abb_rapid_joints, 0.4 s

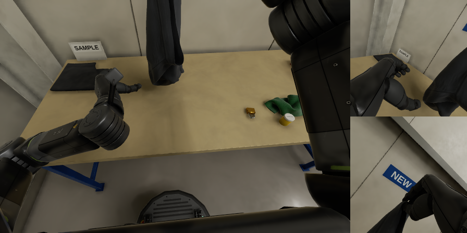R joints 111 8 -66 66 24 -73 55, 670 -17 610, 76 -4 -65, 65 -2 76, 0, tips 15 34 123, 20 46 124, 3 43 124, -13 47 121, -28 49 109. L joints 53 35 -62 141 -12 -108 132, 459 119 285, 79 -42 -44, -54 -82 -18, 75, tips 15 -2 124, 21 -92 125, 4 -92 125, -13 -93 122, -27 -94 108. Torso joints 305. Base. Head -5 52. Camera 83 -5 586, 59 -5 -81, -9 -100 0
T_ROB_R: MoveAbsJ [111.1,7.6,-66.1,66.3,24.0,-73.1,55.4], vmax, fine, tool0;
T_ROB_R: g_MoveTo 0.0;
T_ROB_R: Set_thumb [15.5,34.0,122.6];
T_ROB_R: Set_index [20.5,45.8,124.0];
T_ROB_R: Set_middle [3.3,43.2,123.5];
T_ROB_R: Set_ring [-12.8,46.6,121.3];
T_ROB_R: Set_little [-28.0,48.6,109.2];
T_ROB_L: MoveAbsJ [52.8,34.8,-62.2,140.7,-11.5,-107.9,132.4], vmax, fine, tool0;
T_ROB_L: g_MoveTo 75.4;
T_ROB_L: Set_thumb [15.1,-1.6,124.4];
T_ROB_L: Set_index [21.2,-92.0,125.3];
T_ROB_L: Set_middle [4.2,-92.0,124.9];
T_ROB_L: Set_ring [-12.6,-92.8,121.9];
T_ROB_L: Set_little [-27.4,-93.6,107.5];
Set_torso [304.8];
Set_base [0.0,0.0,0.0];
Set_head [-4.9,52.1];

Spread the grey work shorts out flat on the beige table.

T_ROB_R: MoveAbsJ [113.9,5.8,-66.9,61.7,21.3,-69.5,55.9], vmax, fine, tool0;
T_ROB_R: Set_thumb [18.9,61.9,110.6];
T_ROB_R: Set_index [18.8,28.4,114.6];
T_ROB_R: Set_middle [5.2,38.1,119.6];
T_ROB_R: Set_ring [-12.8,47.5,121.2];
T_ROB_R: Set_little [-27.9,49.3,109.2];
T_ROB_L: MoveAbsJ [54.5,36.3,-57.4,141.3,-7.6,-106.2,132.1], vmax, fine, tool0;
T_ROB_L: g_MoveTo 75.8;
T_ROB_L: Set_thumb [15.1,-1.5,124.4];
T_ROB_L: Set_index [21.2,-92.1,125.3];
T_ROB_L: Set_middle [4.5,-92.6,124.9];
T_ROB_L: Set_ring [-12.6,-92.9,121.8];
T_ROB_L: Set_little [-27.3,-93.7,107.4];
Set_base [-0.1,-0.2,0.0];
Set_head [-4.8,52.0];
